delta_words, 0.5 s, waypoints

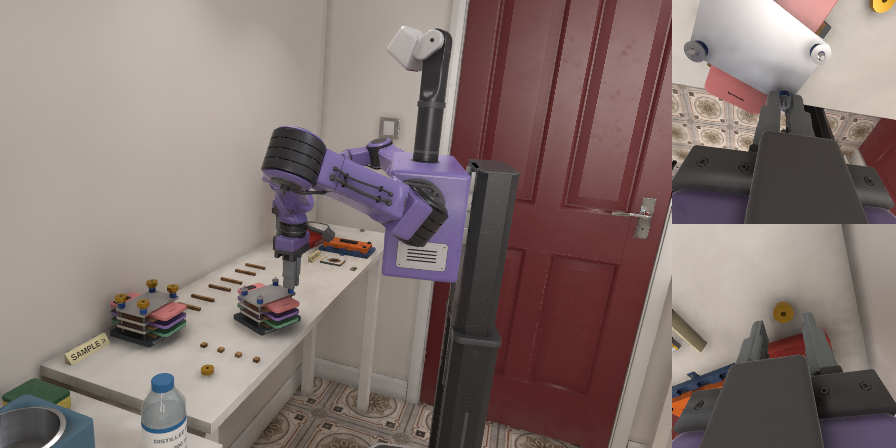R -150 512 1663, 0 100 0, -81 0 59, 40. L -82 463 1114, 0 100 0, 36 0 93, 13. Base. Camera 566, 2 27 96, 100 -6 0

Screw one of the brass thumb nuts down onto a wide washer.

R right 0 L left 45 up 28 near 66 open 27 B500500500
